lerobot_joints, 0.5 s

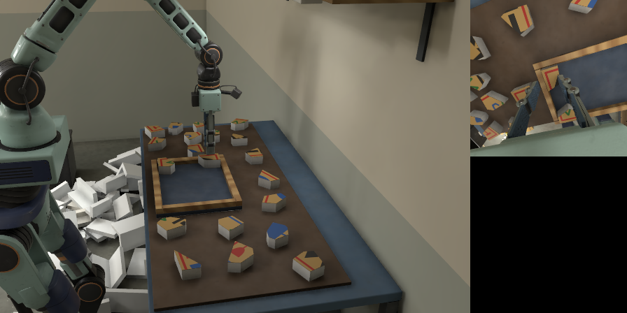R joints -19 36 -6 103 7 41 11, 507 125 95, 0 2 -100, -3 -100 -2, 47. Torso joints 422. Base. Camera 320 -1148 683, 18 88 -44, 98 -20 1
{"j1.pos": -18.8, "j2.pos": 36.1, "j3.pos": -6.0, "j4.pos": 103.5, "j5.pos": 6.8, "j6.pos": 40.7, "j7.pos": 10.7, "grip.pos": 34, "t1.pos": 421.6, "forward.pos": 0.0, "left.pos": 0.0, "turn_left.pos": 0.0}

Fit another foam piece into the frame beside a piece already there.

{"j1.pos": -28.9, "j2.pos": 42.9, "j3.pos": -6.4, "j4.pos": 88.5, "j5.pos": 3.9, "j6.pos": 43.7, "j7.pos": 19.6, "grip.pos": 46, "t1.pos": 421.5, "forward.pos": 0.0, "left.pos": -0.2, "turn_left.pos": 0.0}
